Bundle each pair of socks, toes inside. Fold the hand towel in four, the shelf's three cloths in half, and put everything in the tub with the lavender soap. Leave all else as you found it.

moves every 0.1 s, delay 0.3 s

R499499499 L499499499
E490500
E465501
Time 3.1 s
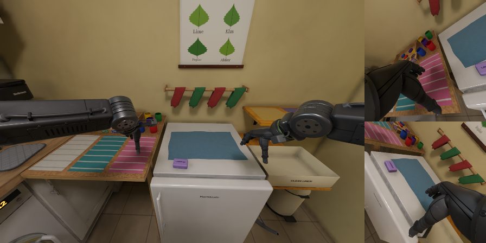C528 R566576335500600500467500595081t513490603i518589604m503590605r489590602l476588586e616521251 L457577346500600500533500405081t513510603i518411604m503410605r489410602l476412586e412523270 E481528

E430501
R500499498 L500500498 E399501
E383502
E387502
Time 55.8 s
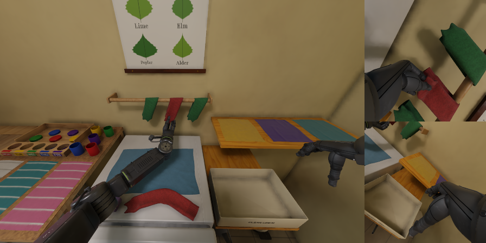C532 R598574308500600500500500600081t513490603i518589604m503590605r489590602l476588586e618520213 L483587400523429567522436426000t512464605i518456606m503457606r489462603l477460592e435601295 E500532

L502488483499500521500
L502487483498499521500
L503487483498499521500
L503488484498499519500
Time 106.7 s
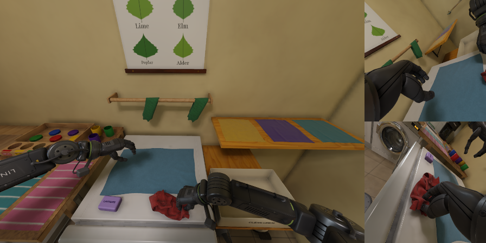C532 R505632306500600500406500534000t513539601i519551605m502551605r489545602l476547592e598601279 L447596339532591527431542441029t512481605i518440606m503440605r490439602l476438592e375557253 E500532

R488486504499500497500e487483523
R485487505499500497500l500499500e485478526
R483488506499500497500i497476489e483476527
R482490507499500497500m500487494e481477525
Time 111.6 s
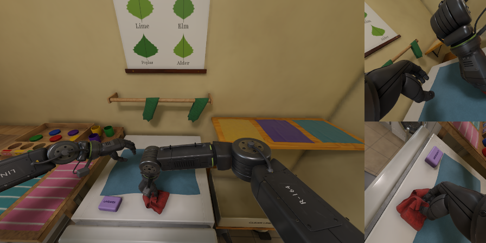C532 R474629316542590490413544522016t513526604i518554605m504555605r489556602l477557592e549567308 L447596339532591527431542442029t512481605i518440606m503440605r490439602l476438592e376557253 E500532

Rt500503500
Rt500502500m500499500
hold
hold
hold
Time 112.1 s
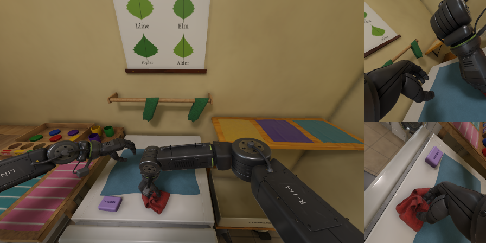C532 R474629316542590490413544522023t512521605i517557605m504557605r489557602l477558592e549567308 L447596339532591527431542442029t512481605i518440606m503440605r490439602l476438592e376557253 E500532

R494499500500500501500t500499500i500501500m500501500r500501500l500502500
R489497501500500502500t500497500i500503500m500503500r500503500l500503500
R486495501501500504500
R488493501501500505500l500502500
R491491500502500506500t500497500i500503500m500503500r500502500l500503500
R494488500502500507500r500502500
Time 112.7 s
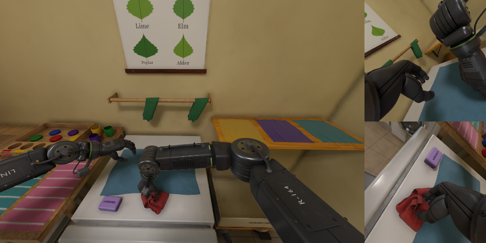C532 R472629316542590490412543522024t512521604i517557605m504558605r489558602l477560592e548567308 L447596339532591527431542441029t512481605i518440606m503440605r490439602l476438592e376557253 E500532

R495484499502500508500t500496500i500504500m500504500r500504500l500504500
R496482499502500508500t500498500i500502500m500502500r500502500l500502500
R498479499502500508500t500496500i500504500m500504500r500504500l500504500
R499479499502500507500
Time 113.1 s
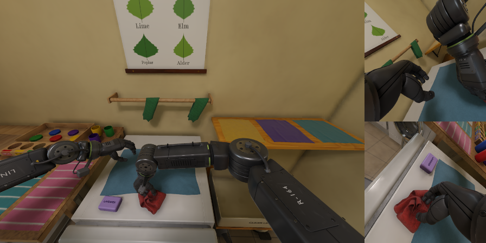C532 R468625317535593492409536522031t512517604i518561605m504561605r489562602l476563592e548567308 L447596339532591527431542441029t512481605i518440606m503440605r490439602l476438592e376557253 E500532

R500484499501500505500
R501491499
hold
hold
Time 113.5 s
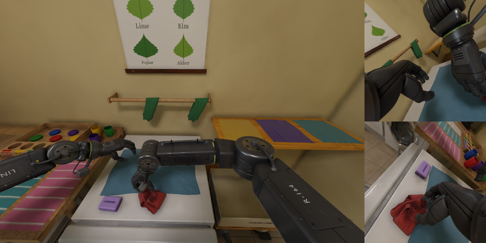C532 R467620317527596494407528523038t512514604i518565605m504565605r489565602l476567592e551565308 L447596339532591527431542442029t512481605i518440606m503440605r490439602l476438592e376557253 E500532

hold
hold
R499500497500497500500t500498500i500502500m500502500r500502500l501502500
R497500496500494500500
R496501495500492500500t500494500i500506500m500506500r500506500l501503500
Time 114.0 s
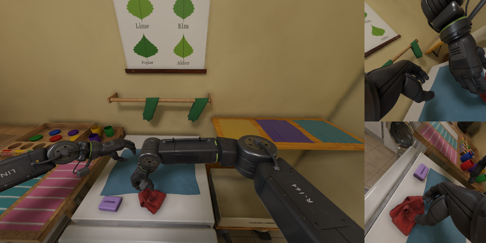C532 R466618317525597494406526523040t512513604i518566605m504566605r489566602l476568592e552565308 L447596339532591527431542441029t512481605i518440606m503440605r490439602l476438592e376557253 E500532

R496501495500491501500t501498500i500502500m500502500r500502500l500502500
R496502495500491501500t501493500i500506500m500506500r500506500l500504500
R496503495500491500500t500498500i500502500m500502500r500502500
R497504496500491500500t500493500i500507500m500507500r500507500l500507498
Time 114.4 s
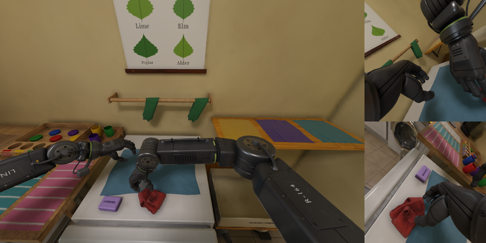C532 R465618316526597495405526517047t512510605i518569605m504570605r489570602l477571592e551565308 L447596339532591527431542442029t512481605i518440606m503440605r490439602l476438592e376557253 E500532

R497504496500491500500t500498500i500502500m500502500r500502500l500502500
R498504496500491500500t500493500i500507500m500507500r500507500l500506498e495502499
R499505497500491500500t500497500i500502500m500502500r500503500l500502499e496502499
R500507497500493500500t500494500i500506500m500506500r500506500l500505498e496501500
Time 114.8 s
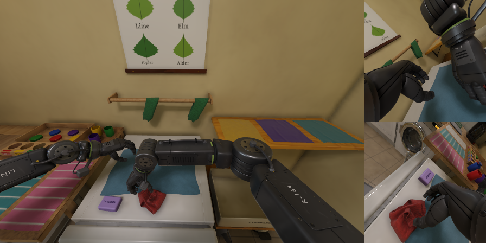C532 R464619315526597498404526507057t513505605i518575605m503575605r489575602l477576591e549566308 L447596339532591527431542441029t512481605i518440606m503440605r490439602l476438592e376557253 E500532

R500509497t500496500e497504500 Le499500502
R500511497e498507499
R500514498
R501519498
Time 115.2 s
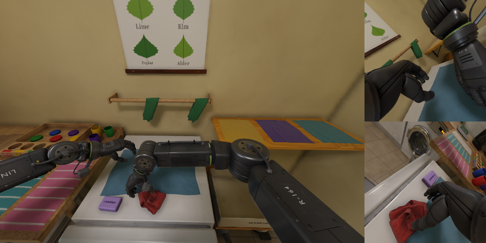C532 R463621314526597500403526497070t513498605i518581606m503581606r489581602l477582589e548567308 L447596339532591527431542441029t512481605i518440606m503440605r490439602l476438592e376557253 E500532

R501522498
R501524499
R500523498
R501517499
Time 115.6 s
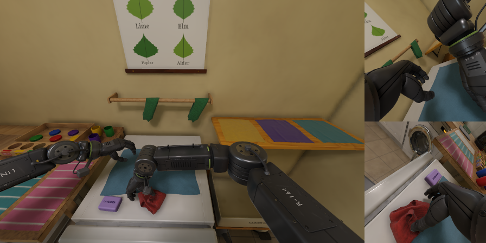C532 R463627314526597500404526497072t513497605i518582605m503582606r489582602l477583589e547570308 L447597339532591527431542442029t512481605i518440606m503440605r490439602l476438592e376556253 E500532

hold
hold
hold
hold
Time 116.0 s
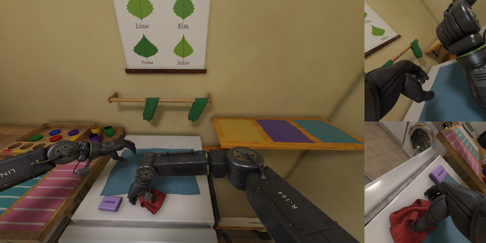C532 R463634314526597500403526497072t513497605i518582605m503581605r489582602l477582589e547574307 L447596339532591527431542442029t512481605i518440606m503440605r490439602l476438592e376556253 E500532

Rt500502500i500498500m500498500r500498500l500498501
Rt500504500m500499500r500494500l500495502
Rt500511501i500495501m500497500
Rt501520500i500490501m500494500r500495500l500496502
Rt501524499i500486501m500492500r500497500
Rt501519498i500487500m500492500r500497500l500497501
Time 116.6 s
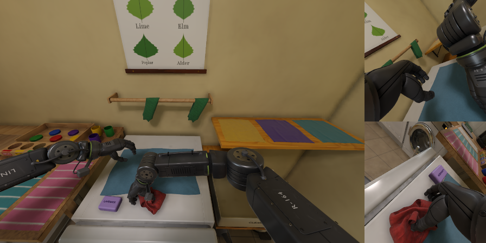C532 R463634314525597500403525497069t513499605i518581605m504581605r489578602l477579590e547575307 L447597339532591527431542442029t512481605i518440606m503440605r490439602l476438592e376556254 E500532

Rt500514497i500488499m500490500r500492500l500492501
Rt500507498i500491498m500490499r500487500l500488500
Rt500504499i500493499m500491500r500487500l499491500
Rt500498500i500499499m500497500r500494500l500496499
